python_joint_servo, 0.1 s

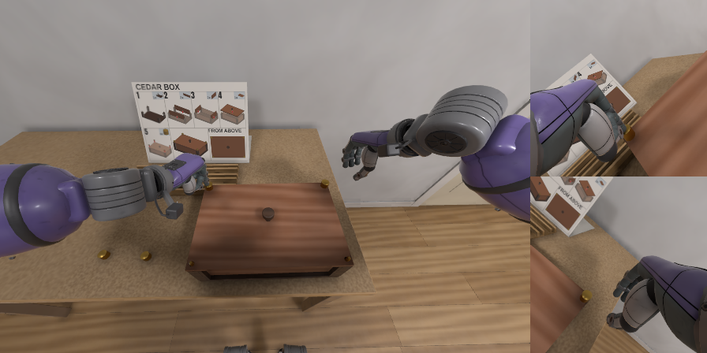R joints 70 64 -41 128 55 -79 42, 469 -222 197, 0 0 -100, 98 19 0, 29, tips 15 25 124, 21 69 126, 4 68 125, -12 69 122. L joints 99 70 -97 135 17 -50 74, 468 164 145, 29 -10 -95, -90 30 -31, 0, tips 21 -44 80, 17 -47 124, 6 -44 74, -10 -40 67. Torso joints 440. Base. Head 0 49. Camera 160 0 521, 66 0 -75, 0 -100 0
right.servo_j([1.228, 1.123, -0.711, 2.240, 0.966, -1.379, 0.734])
right.gripper.move(0.029)
right.move_thumb(0.015, 0.025, 0.124)
right.move_index(0.021, 0.069, 0.126)
right.move_middle(0.004, 0.068, 0.125)
right.move_ring(-0.012, 0.069, 0.122)
left.servo_j([1.730, 1.229, -1.693, 2.360, 0.297, -0.873, 1.295])
left.gripper.move(0.000)
left.move_thumb(0.021, -0.044, 0.080)
left.move_index(0.017, -0.047, 0.124)
left.move_middle(0.006, -0.044, 0.074)
left.move_ring(-0.010, -0.040, 0.067)
torso.move(0.440)
base.move(0.000, 0.000, 0.000)
head.move(0.000, 0.851)

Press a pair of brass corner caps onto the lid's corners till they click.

right.servo_j([1.232, 1.119, -0.712, 2.236, 0.966, -1.383, 0.731])
right.move_thumb(0.016, 0.025, 0.124)
left.servo_j([1.717, 1.219, -1.701, 2.344, 0.288, -0.870, 1.298])
left.move_index(0.016, -0.049, 0.125)
left.move_middle(0.006, -0.043, 0.075)
left.move_ring(-0.010, -0.041, 0.067)
head.move(0.002, 0.851)
